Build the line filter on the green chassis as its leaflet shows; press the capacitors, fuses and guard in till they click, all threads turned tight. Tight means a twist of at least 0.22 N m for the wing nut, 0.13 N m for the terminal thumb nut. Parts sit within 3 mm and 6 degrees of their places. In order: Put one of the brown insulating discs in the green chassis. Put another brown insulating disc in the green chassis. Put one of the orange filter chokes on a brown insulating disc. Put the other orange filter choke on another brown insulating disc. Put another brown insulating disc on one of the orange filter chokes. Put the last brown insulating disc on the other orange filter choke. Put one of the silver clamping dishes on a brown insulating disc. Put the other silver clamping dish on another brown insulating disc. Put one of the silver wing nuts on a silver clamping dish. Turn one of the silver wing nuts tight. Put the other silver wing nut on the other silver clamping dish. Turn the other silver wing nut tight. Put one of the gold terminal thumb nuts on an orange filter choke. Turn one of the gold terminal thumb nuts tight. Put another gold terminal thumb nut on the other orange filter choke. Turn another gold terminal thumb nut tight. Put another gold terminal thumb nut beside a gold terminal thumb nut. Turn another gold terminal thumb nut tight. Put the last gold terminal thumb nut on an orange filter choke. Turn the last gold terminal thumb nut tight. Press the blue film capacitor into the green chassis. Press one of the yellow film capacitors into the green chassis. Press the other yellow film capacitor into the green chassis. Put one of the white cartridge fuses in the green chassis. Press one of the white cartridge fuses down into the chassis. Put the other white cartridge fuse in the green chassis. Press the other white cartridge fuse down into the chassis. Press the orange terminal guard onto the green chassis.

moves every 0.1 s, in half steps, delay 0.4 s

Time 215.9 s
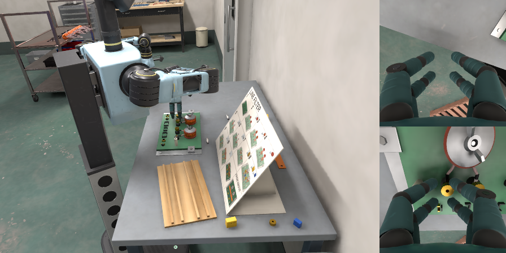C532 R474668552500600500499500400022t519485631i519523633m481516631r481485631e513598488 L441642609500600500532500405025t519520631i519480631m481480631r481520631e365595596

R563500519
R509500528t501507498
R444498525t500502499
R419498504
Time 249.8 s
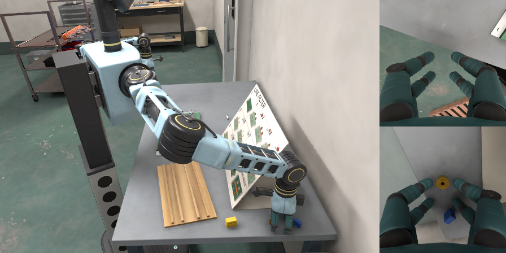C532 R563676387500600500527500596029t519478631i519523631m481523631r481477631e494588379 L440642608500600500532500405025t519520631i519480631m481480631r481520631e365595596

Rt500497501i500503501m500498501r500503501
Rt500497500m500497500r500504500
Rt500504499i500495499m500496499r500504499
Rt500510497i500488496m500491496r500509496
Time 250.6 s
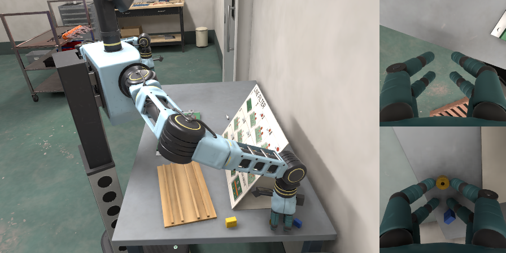C532 R563676387500600500527500596018t519483631i519517631m481512630r481487630e494588379 L440642608500600500532500405025t519520631i519480631m481480631r481520631e365595596

Rt500509496m500488495r500511495
Rt500510497i500484494m500490496r500510496
hold
hold
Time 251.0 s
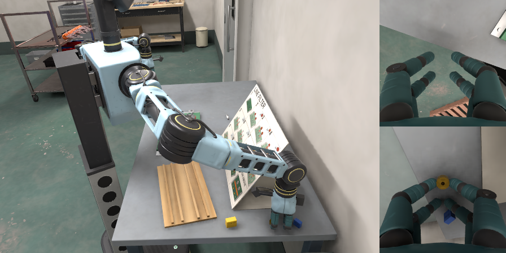C532 R563676387500600500527500596016t519485631i519516631m481507629r481493629e494588379 L440642608500600500532500405025t519520631i519480631m481480631r481520631e365595596

hold
hold
Rt500508497i500487495m500493497r500507497
R496486500t500503499i500493498m500499500r500501500
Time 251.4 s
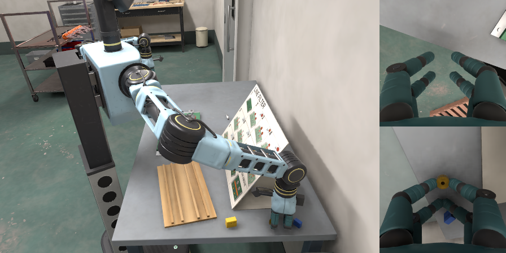C532 R563676387500600500527500596014t519485631i519516631m481506629r481494629e494588379 L440642608500600500532500405025t519520631i519480631m481480631r481520631e365595596

R488462500
R475426499500496500500r500501499
R456390495500490500500t500505498i500492497r500502498
R434386487500466500500t500506498i500490497m500496498r500504498
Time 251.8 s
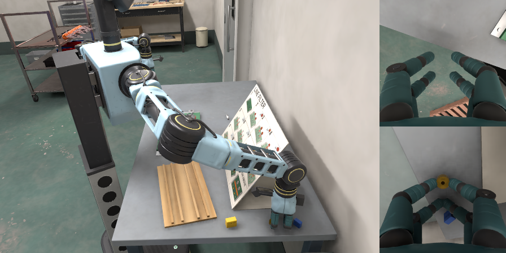C532 R563676387500600500527500596014t519485631i519516631m481506629r481494629e494588379 L440642608500600500532500405025t519520631i519480631m481480631r481520631e365595596

R411412478500432500500t500507497i500488496m500494497r500506497
R402450484499400502500t500508497i500487495m500493496r500507497e402510484
R407480504499382502500t500509497i500485494m500492496r500508496e415510492
R419494527499376502500t500509496i500484493m500490495r500510495e430502496
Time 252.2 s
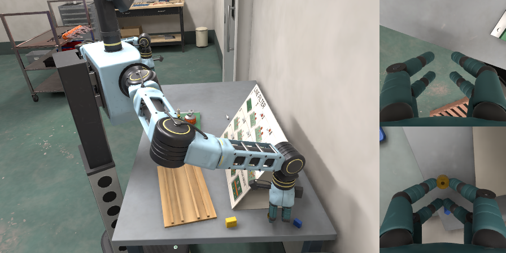C532 R559663387501600501523499597015t519485631i519516631m481507629r481493629e483590375 L441642608500600500532500405025t519520631i519480631m481480631r481520631e365595596

R427500545499374502500e443496499
R433500567499374502500e458492501
R438500594499376502500t500509497e468494500
R446500624499390502500e494494499
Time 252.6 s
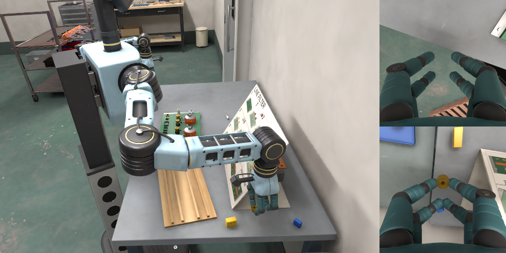C532 R544654385501600500468500595014t519485630i519516631m481506629r481494629e467591372 L440642608500600500532500405025t519520631i519480631m481480631r481520631e365594596

R458500647501412503500e532492498
R470500661501438503500e568492498
R482500668502462501500e605494506
R489500670502476501500e633494518
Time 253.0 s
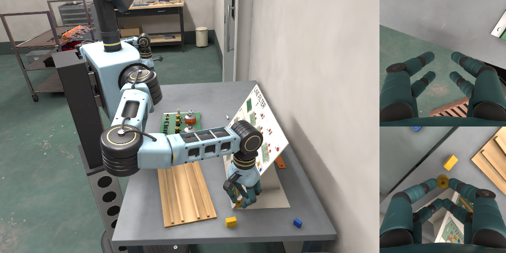C532 R533654397501600500413501549014t519485630i519515630m481506628r481494628e461590373 L440642608500600500532500405025t519520631i519480631m481480631r481520631e365595596

R490500671503480502500
R484500669503468502500
R473500668503448502500
R460500660502424501500
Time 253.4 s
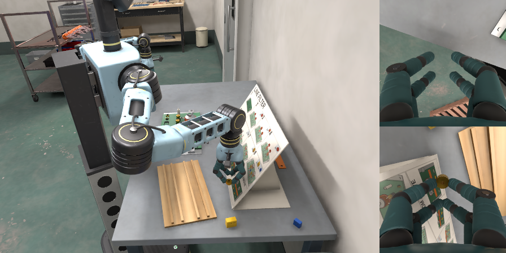C532 R528654424501600499401501516014t519485630i519515630m481506628r481494628e476589373 L440642608500600500532500405025t519520631i519480631m481480631r481520631e365594596

R450498649502402501500
R440498630502386501500
R435500610503378502500
R428500595503374502500e574486604
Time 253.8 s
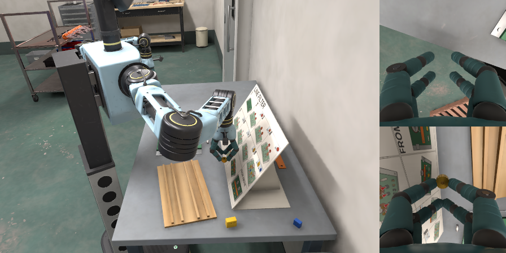C532 R526654452500600499400500495014t519485630i519515630m481506628r481494628e504584384 L440642608500600500532500405025t519520631i519480631m481480631r481520631e365594596

R423500592503374502500e568486614
R410500593502380501500e564482635
R395500603502390501500
R381502608502416501500
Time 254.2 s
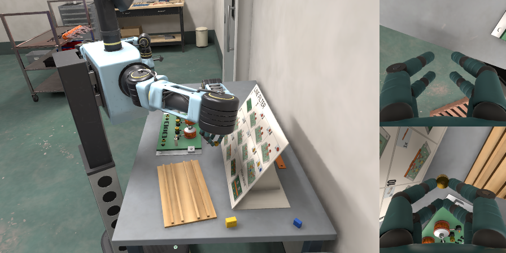C532 R516654474500600499424500435014t519485630i519515630m481506628r481494628e522582402 L440642609500600500532500405025t519520631i519480631m481480631r481520631e365594596

R370506607502448501500
R370522591502476501500
R382544567
R406556542
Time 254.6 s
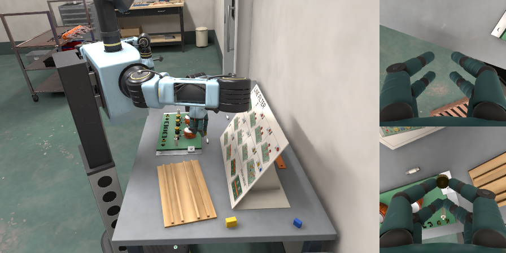C532 R501654491501600499483499402014t519485630i519515630m481506628r481494628e533580428 L440642609500600500532500405025t519520631i519480631m481480631r481520631e365595596

R435554520
R463538504
R482520499
hold
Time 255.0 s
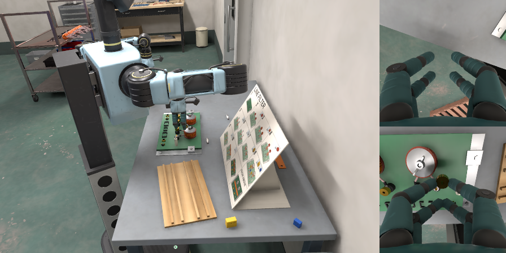C532 R481659506501600499498499400014t519485630i519515630m481506628r481494628e532586456 L440643609500600500532500405025t519520631i519480631m481480631r481520631e365595596

Rt500506498i500490496m500495498r500505498
Rt500504499i500494498m500499500r500501500
R499500497
Rt500504499
